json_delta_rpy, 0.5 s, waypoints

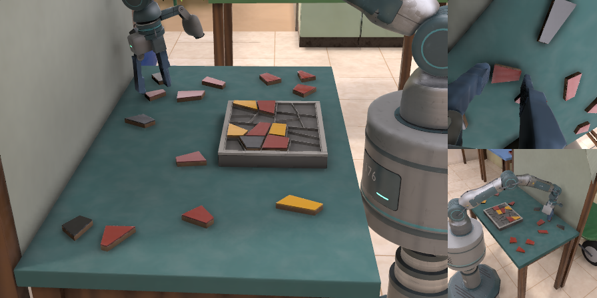R 520 -495 37, -19 -1 -98, -97 -13 19, 59. Base. Camera 870 1006 604, -29 -85 -45, -94 33 -2

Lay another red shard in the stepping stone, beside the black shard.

{"arm": {"position": {"x": 1.0, "y": -0.3, "z": -16.1}}, "base": {"forward": 0.2, "left": 0.0, "turn_left": 0.0}}
